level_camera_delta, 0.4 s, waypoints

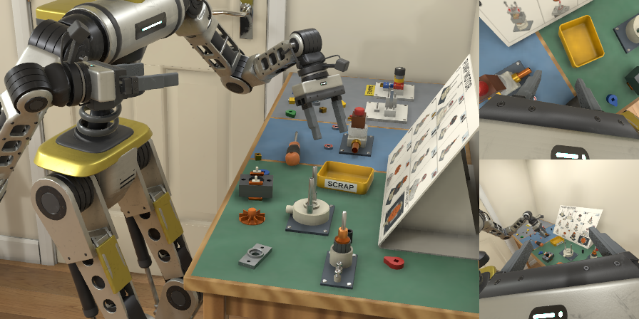R -138 404 1211, 83 7 55, 55 -14 -82, 110. L 213 675 1628, 28 87 -40, -83 0 -56, 66. Base. Camera 753, 0 42 91, 100 -1 0

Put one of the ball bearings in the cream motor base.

R500500500 L503485544500462501501 B500500500
